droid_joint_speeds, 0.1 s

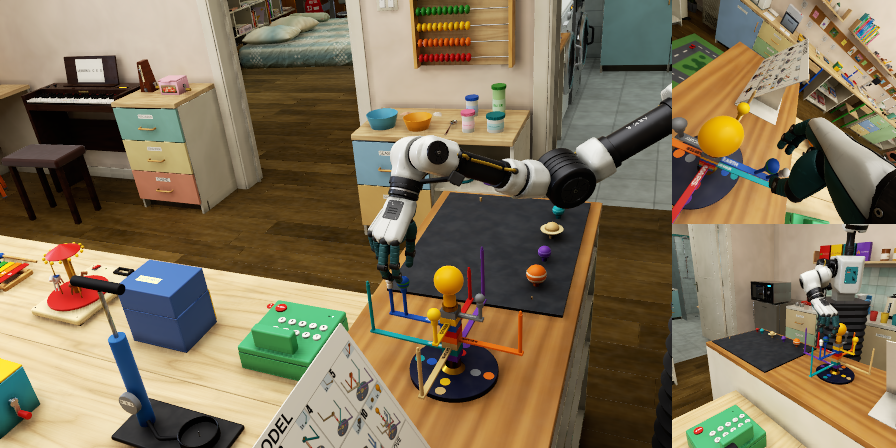R joints 56 18 61 34 -88 -34, 650 -332 232, -1 1 -100, 87 49 0, 41, tips 15 19 124, 24 74 126, 6 74 126, -10 41 63, -22 40 57. Torso joints 442. Base. Camera 1127 593 894, -32 -83 -46, -90 42 -13

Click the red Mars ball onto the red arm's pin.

[-0.16, 0.07, 0.56, -0.08, -0.22, 0.51, 0.57, 0.000, 0.000, 0.000, 0.000, 0.000, 0.000, 0.000, 0.000, 0.000, 0.000, -0.006, 0.010, 0.000, 0.000, 0.000, 0.000, 0.000, 0.000, 0.00]
